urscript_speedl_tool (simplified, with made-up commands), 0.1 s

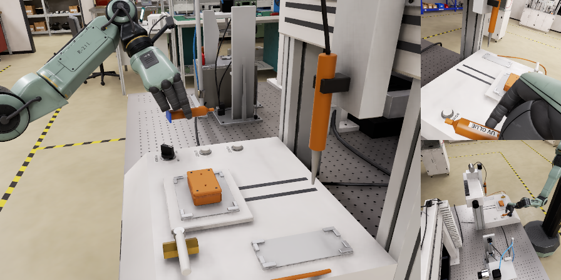R -70 274 751, 36 92 13, 32 1 -95, 9, tips 20 37 148, 21 75 150, 8 54 76, -13 51 67. Camera 472, -1 43 90, 100 3 0

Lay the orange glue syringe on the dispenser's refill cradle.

speedl(in_tool([0.033, 0.231, -0.046, -0.02, -0.05, 0.11]), a=5)
rq_move(255)
set_thumb([0.000, 0.000, 0.000])
set_index([0.000, 0.000, 0.000])
set_middle([0.000, 0.000, 0.000])
set_ring([0.000, 0.000, 0.000])
